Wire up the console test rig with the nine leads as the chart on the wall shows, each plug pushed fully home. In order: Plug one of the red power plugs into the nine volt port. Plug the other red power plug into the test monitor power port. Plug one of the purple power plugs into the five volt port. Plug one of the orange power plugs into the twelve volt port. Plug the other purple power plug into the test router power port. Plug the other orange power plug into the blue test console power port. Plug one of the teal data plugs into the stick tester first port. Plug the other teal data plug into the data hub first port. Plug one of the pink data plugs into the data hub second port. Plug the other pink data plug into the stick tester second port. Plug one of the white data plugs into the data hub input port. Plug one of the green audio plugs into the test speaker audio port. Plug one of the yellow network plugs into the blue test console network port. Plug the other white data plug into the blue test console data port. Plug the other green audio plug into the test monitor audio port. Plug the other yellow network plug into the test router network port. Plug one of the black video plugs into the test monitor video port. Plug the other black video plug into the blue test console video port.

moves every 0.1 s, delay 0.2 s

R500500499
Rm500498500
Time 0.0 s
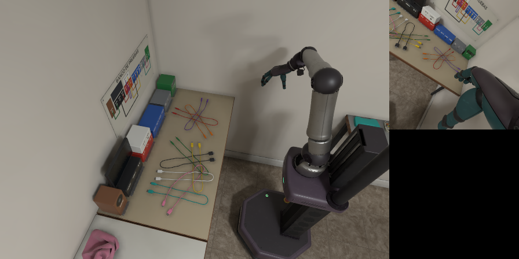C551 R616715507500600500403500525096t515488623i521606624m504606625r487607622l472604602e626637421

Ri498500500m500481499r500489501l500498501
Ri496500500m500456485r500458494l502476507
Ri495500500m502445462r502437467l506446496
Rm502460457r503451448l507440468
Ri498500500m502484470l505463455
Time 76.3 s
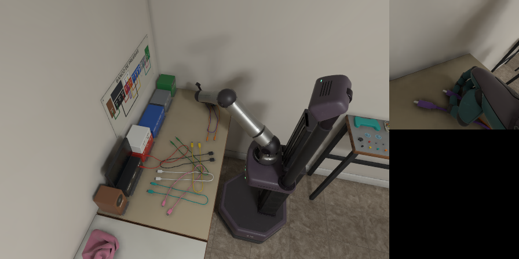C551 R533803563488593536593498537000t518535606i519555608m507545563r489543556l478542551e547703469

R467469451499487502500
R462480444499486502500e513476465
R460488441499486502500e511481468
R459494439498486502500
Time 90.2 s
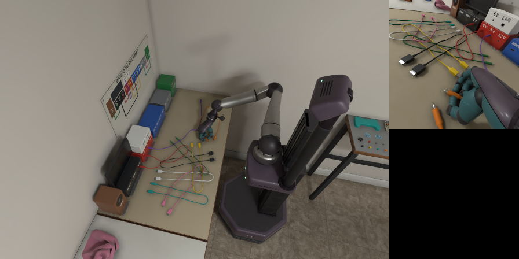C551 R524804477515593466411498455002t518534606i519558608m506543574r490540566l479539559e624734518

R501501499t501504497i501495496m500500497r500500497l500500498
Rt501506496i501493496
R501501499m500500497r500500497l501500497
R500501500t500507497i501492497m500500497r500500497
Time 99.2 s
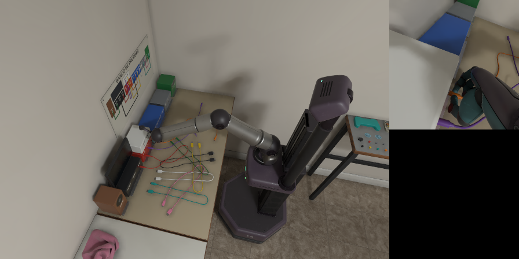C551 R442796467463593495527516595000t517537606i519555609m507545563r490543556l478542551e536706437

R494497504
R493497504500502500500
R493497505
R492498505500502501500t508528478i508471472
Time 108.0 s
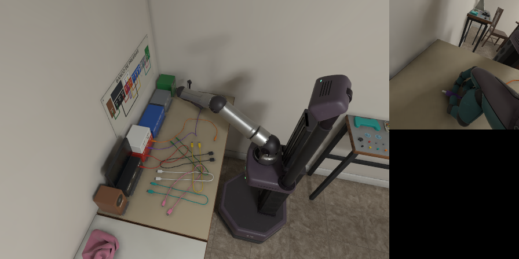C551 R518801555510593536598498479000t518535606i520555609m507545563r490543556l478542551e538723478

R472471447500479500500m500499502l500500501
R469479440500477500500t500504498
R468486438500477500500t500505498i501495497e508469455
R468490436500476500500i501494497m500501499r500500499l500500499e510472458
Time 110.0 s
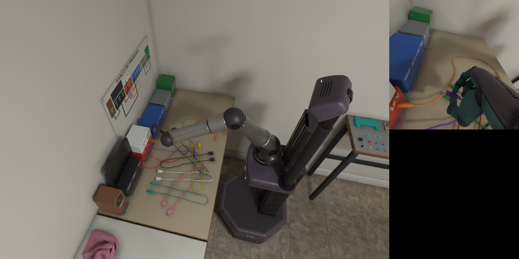C551 R467780461468593520552499586000t518534606i519555608m507544564r490542557l479542552e549693425

R454498478499481501500e482517501
R456500493500486501500m500500501r499500501l500500501
R467502502500492500500t500504498
Rt501505497i501495497m500501500r500500499l500500499
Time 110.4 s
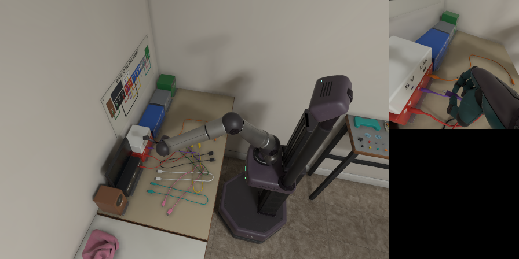C551 R453779446464593511529500596000t518534606i519555608m507544564r490542557l479542552e547696421

Rt501504498m500501499
Ri500496498m500500499r500500499
Rt500503499m500499500r500500501l500500501
R501499501500500501500
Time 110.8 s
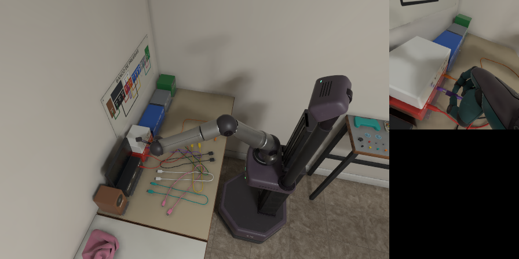C551 R445780446464593508523500597000t518535606i519555608m507545564r490542557l478541551e542701423

hold
R501499501
R500499501
R496499503499500498500
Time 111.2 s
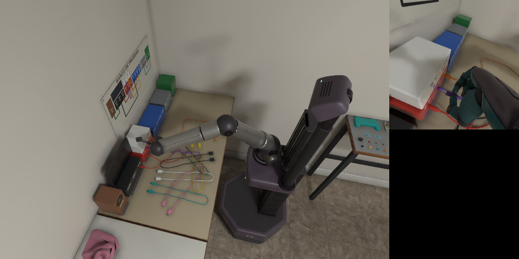C551 R445780446463593508522500597000t518534606i519555608m507544564r490542558l478541552e542701423

R492498504499500496500
R488498506499500495500
R487498506499499495500
R490498505
R493499503
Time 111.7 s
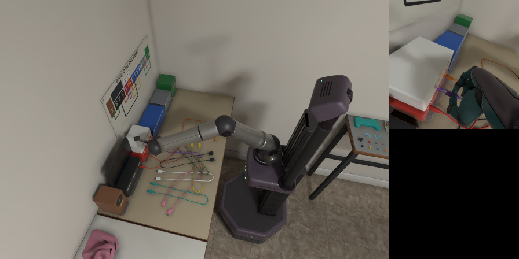C551 R442779447466594508522500597000t518534606i519555608m507544564r490542558l478541552e540703423

R495499503
hold
R498499502
Rt501504498i501496497
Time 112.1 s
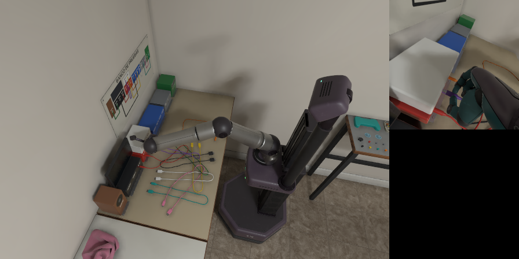C551 R439779448469595507522500598000t518534606i519555608m507544564r490542558l478541552e537707424

R500499501500501500500t501505498i501495497r500500499l501500499
R500499501t501506497i501494496m500501499
Rt501507497i501493496r500501499
Rr500501499
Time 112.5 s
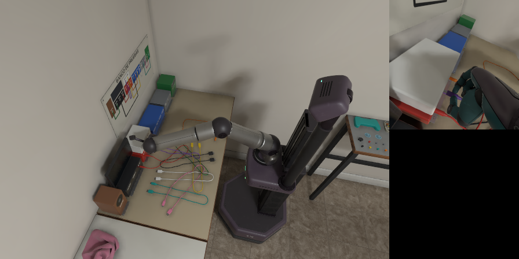C551 R439779448469595507522500598000t517535606i519555608m507544564r490542558l478541552e536707424

Rt502508496i502492495m500500499
hold
Rt502515492i503485490m500500501r500499501
Rt504524483i505477481l500500501
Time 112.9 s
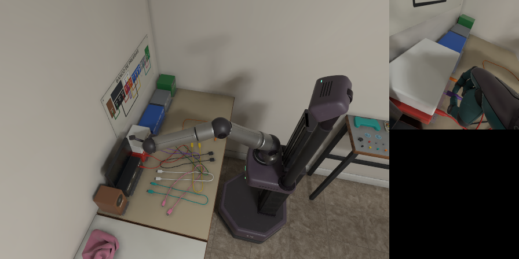C551 R439779448469595507522500597000t517535606i519555608m507545563r490543556l479541551e536708424

Rt505529478i506473475
R500499501m500500499r499501499l500500499
R499499502t505530477i507472474
hold
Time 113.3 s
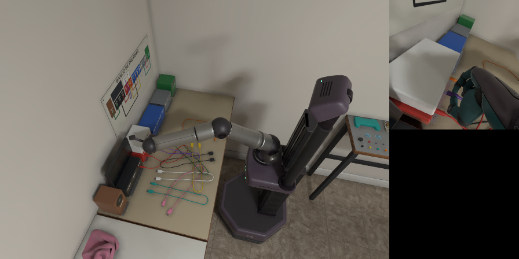C551 R439779448469595507522500597000t517535606i519555609m507545564r490542557l478541552e536708424

R497499503500501500500t506529477
R497499503
R496499503500502501500
R495498504500502501500
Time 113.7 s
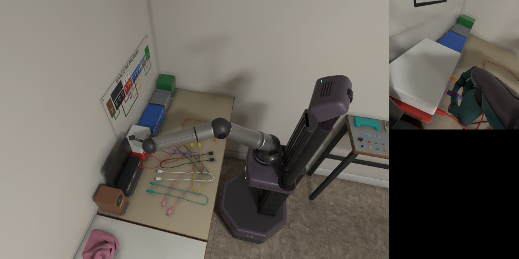C551 R438779447469595507522500597000t516537606i519556609m507545563r490543556l478541551e536708424

R495498504
R494498504500502500500
R494498504t507528478i508471472
R494498504500502500500
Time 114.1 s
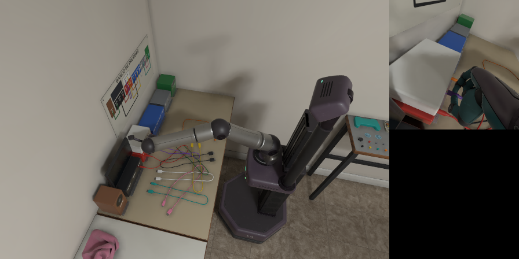C551 R438779448469595508524500597000t516537606i518556609m507545563r490543556l478541551e535710424

R493498504
R494498504500502501500
R495498505
hold
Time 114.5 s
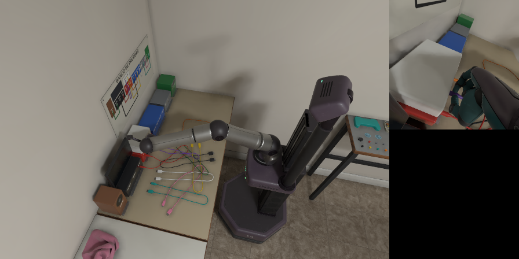C551 R436779448470595508526500597000t515537606i518556609m507545563r490543556l478541551e533712424

hold
R498498503500497501500
R502499501500495500500t506522484i506476481
R502499500500495500500t502508496i502491495
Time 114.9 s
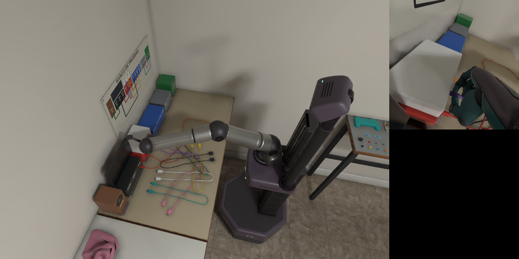C551 R436779448470595508527500596000t515538606i518556609m507545563r490543556l478541551e533713424

R502499500t500499500i500501500
Rt499497500i499503500
Rt500495500i499505500
Rt501492500i499509499m500499505r500498503l500500503
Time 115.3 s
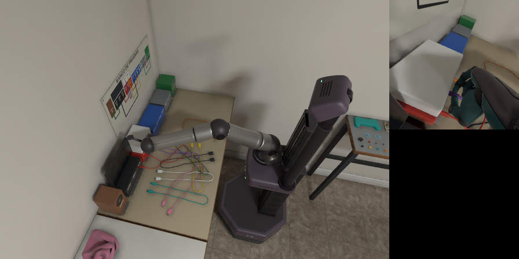C551 R436779448469595507523500597000t515536606i519556609m507545563r490543556l478541551e534710424

Rt502494501i499507499m500499506r500499503l500499503
Rt502498500i500503499m499500506r500498506l501498506
R503498501m499500506r500500504l500499503
R512491502500498500500t501501500m500499505r500500504l500500502
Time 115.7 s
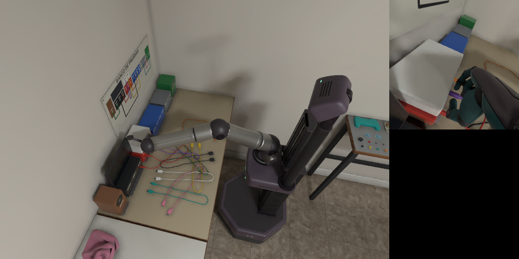C551 R436779448469595507522500597011t516529606i517565608m507544568r490542559l478541554e534710424

R521484503500496500500i500499500m500500502r500500502l500500502
R529483506500489501500m500500502r500500502
R533488509500483501500r500500502
R534496512500478501500l501500501
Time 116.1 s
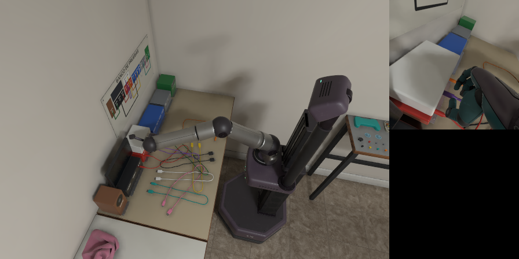C551 R440777448469595506520500598010t517529606i518564608m506544573r490541564l478540557e537706425

R534500512500475501500r500499501l501500501
R533502512500475501500e540465519
R533502512500474501500e539470520
R533503513499475501500e537474519
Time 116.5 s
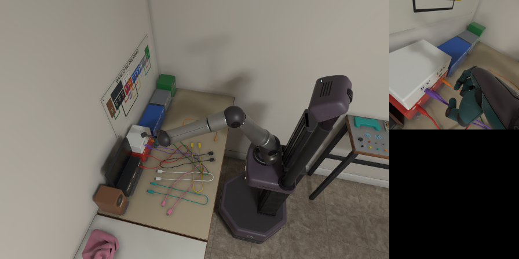C551 R450775451467594499496500600009t517530606i518564608m506543574r490541566l479540559e550692428

R533504512499474501500e536477517
R533504512499474501500
R533504513500474501500
R533503513499475501500
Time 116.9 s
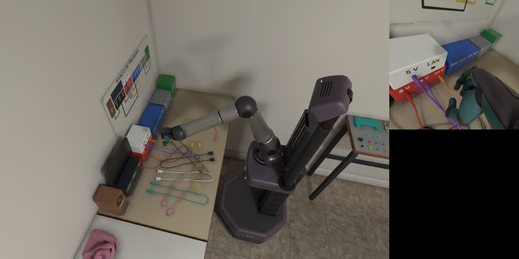C551 R460777455468594489468500595009t517530606i518564608m506543574r490540566l479540559e562683434

R532503513499475501500
R532504513499475501500
R532504513499475501500
R529504512499477501500
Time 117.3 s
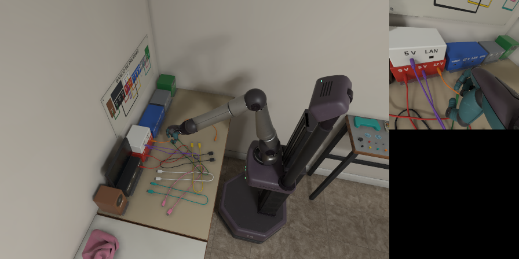C551 R470778458472594480442500582009t517530606i518564608m506543574r490540566l479540559e572678440

R526503511499479501500
R524503510499480501500
R523503509499481501500e526505549
R523502509499481501500
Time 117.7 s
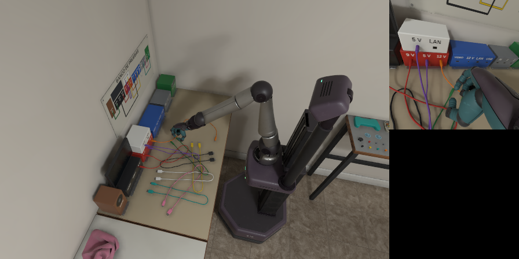C551 R479779461476593473425501567009t517530606i518564608m506543574r490540566l479540559e581676450

R525503510499481501500
R529503512499480501500
R538503515499482501500
R550504519
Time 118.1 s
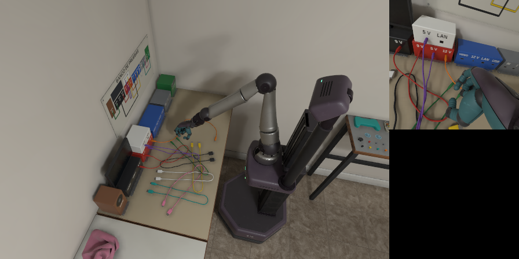C551 R487781464483593467412501547009t517530606i518564608m506543574r490540566l479540559e589678467

R561506523500494501500
R567508525
R569510525
R569510525
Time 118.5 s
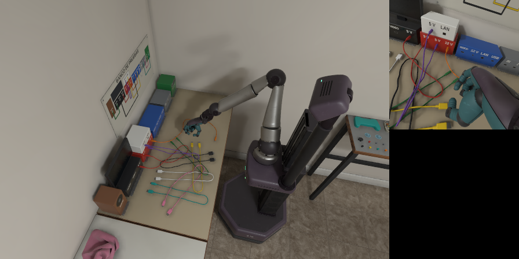C551 R503783471487593465406500535009t517530606i518564608m506543574r490540566l479540559e606684483

R561510522
R545508516
R528507510
R518506506
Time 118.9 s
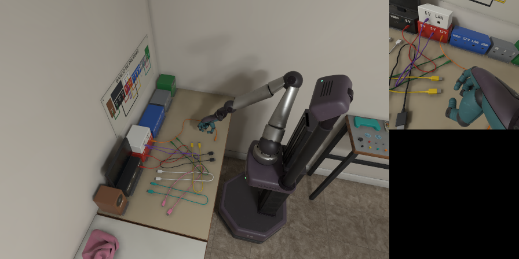C551 R524786479486593465406500535009t517530606i518564608m506543574r490540566l479540559e629690487

R514505505
R513504505
R513504504
R513505503e510503497
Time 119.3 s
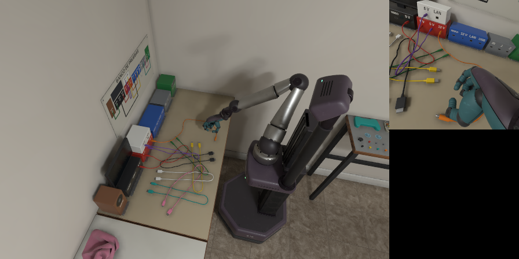C551 R530788481487593465406500535009t517530606i518564608m506543574r490540566l479540559e638694487

R514506501499499499500e500490487
R514505503e488477477
R514511506500500500500e485479480
R516520509
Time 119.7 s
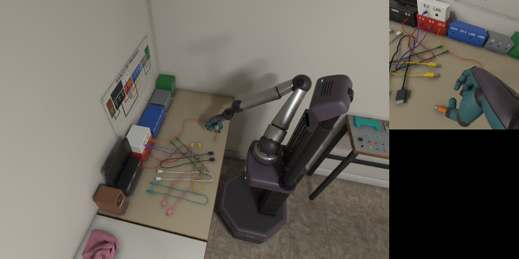C551 R535790482487592464406500535009t517530606i518564608m506543574r490540566l479540559e642695486

R514522507
R510516504
hold
hold
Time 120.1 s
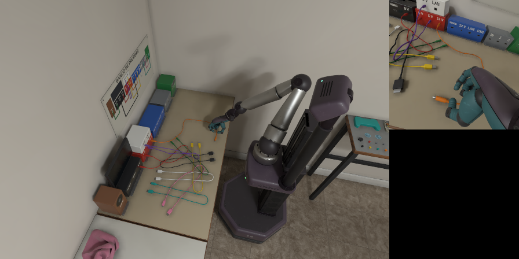C551 R539795485487592464406500535009t517530606i518564608m506543574r490540566l479540559e639691483

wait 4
R500500500
hold
hold
R498508491501496500500
R496516483501493501500
R495522481501492501500
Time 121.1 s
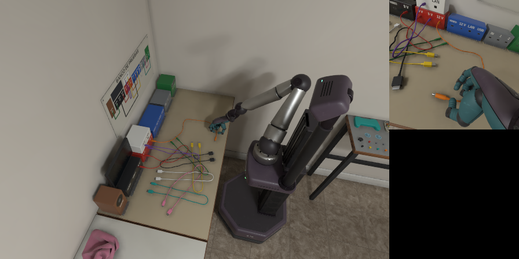C551 R540796485487592464406500535009t517530606i518564608m506543574r490540566l479540559e639692484

R496522486501494501500
R498515492501496501500
hold
hold
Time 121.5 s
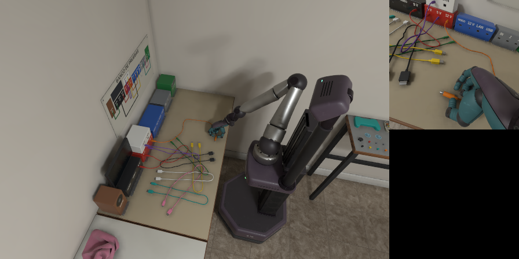C551 R539802480489593464404499528009t517530606i518564608m506543574r490540566l479540559e637696490

hold
hold
Rt500505500i501495500
hold
Ri500495500
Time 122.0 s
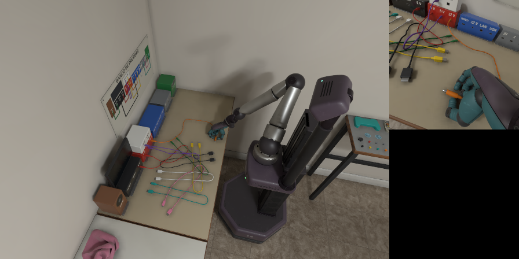C551 R539804479489593464404498526009t517530606i518564608m506543574r490540566l479540559e636698492

Ri500495500
Rt500501500i500495500
Rt500502500i500497500
Rt500500498i500498498m500500499
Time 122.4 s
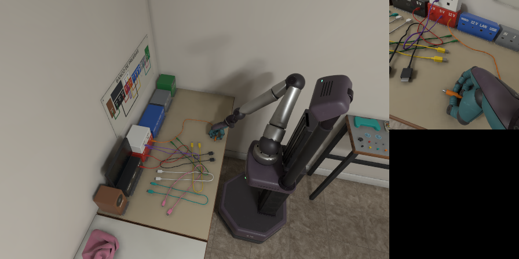C551 R539804479489593464404498526001t517535607i518558608m506543574r490540566l479540559e636698492

R500501499t501503497i501495496m500500497r500500497l500500498
Rt501506496i502493495
Ri501494497m500500497r500500497l501500497
R500501500t500507497i501493497m500500497r500500497
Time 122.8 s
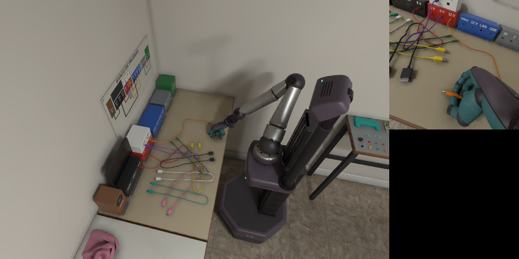C551 R539804479489593464404498526000t518534605i519556607m506543572r490540564l478540558e636698492

Rm500500497l501501498
Rm500500497r500500497l500501498
Rm500500497l500500498
Rm500500497r500501497l500500498
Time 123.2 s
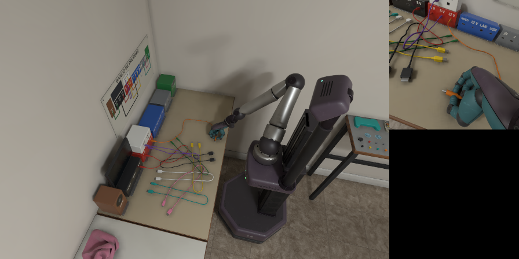C551 R539804479489593464404498526000t518535605i519555607m506544569r490540561l479540555e636698493

hold
Rm500500497r500501498l500501498
hold
hold
R499492500m500501499r500501499l500501499
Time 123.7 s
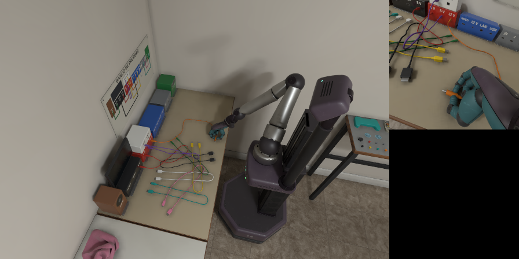C551 R539804479489593464404498526000t518535605i519555607m506544565r490541558l478541552e636698492

R496482501
R486470503
R474463506t500506498i501494497r500501499
R458463509t500503499i500497499
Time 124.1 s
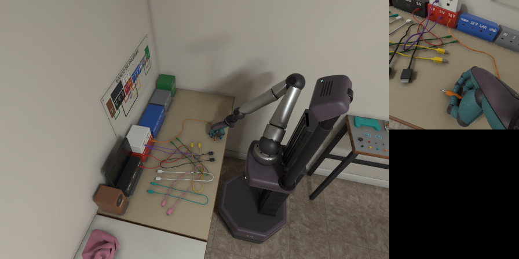C551 R538802479489593465403498526000t518535605i519555608m506544563r490542556l478542551e636697491

R445468511m500500501r500501500l501500501
R436478513r500500501l501499501
R432486514500501500500i501497498m500500502
R436493514500504500500
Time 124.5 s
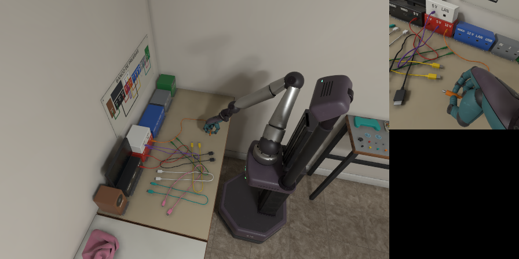C551 R527791482489593465403499526000t518535606i519556608m506545563r490543556l478542551e629690487

R442496512500509500500i501496498
R455498510501515501500t501505498i501495497m500500499
R465499508501520501500i501494497r499500499
R473499506501524500500t501506497l500501499
